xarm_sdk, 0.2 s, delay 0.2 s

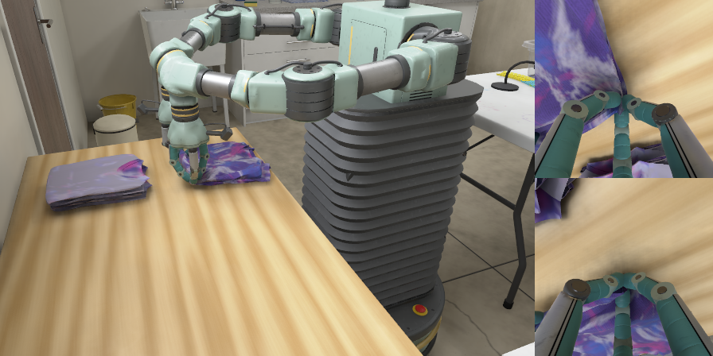R 598 -74 28, 0 0 -100, -87 -50 0, 1, tips 0 -7 146, 4 3 147, -12 5 146. L 598 74 28, -1 0 -100, -1 100 0, 3, tips 0 4 147, 10 -6 147, -8 -8 147. Base. Camera 746 950 509, -31 -82 -49, -93 36 0
right.set_servo_cartesian([597.6, -73.6, 27.9, 180.0, 0.1, -60.0])
right.set_gripper_position(4)
right.move_thumb(0.0, -6.8, 145.6)
right.move_index(3.8, 3.0, 147.3)
right.move_middle(-12.4, 5.2, 146.2)
left.set_servo_cartesian([597.7, 74.1, 28.1, 179.8, -0.5, -179.5])
left.set_gripper_position(16)
left.move_thumb(0.0, 4.4, 147.3)
left.move_index(10.5, -6.4, 147.0)
left.move_middle(-8.1, -7.9, 146.8)
base.move(0.0, 0.0, 0.0)

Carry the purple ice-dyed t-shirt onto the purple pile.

right.set_servo_cartesian([629.8, -73.1, 28.3, 180.1, 0.0, -60.0])
right.set_gripper_position(126)
right.move_thumb(0.0, 13.5, 132.8)
right.move_index(-23.0, -13.7, 123.1)
right.move_middle(13.7, -7.8, 127.6)
left.set_servo_cartesian([629.6, 73.7, 28.0, 179.6, 0.0, -179.6])
left.set_gripper_position(145)
left.move_thumb(0.0, -18.5, 131.9)
left.move_index(-17.7, 10.5, 125.3)
left.move_middle(18.6, 10.4, 125.4)
base.move(0.0, -0.1, 0.0)
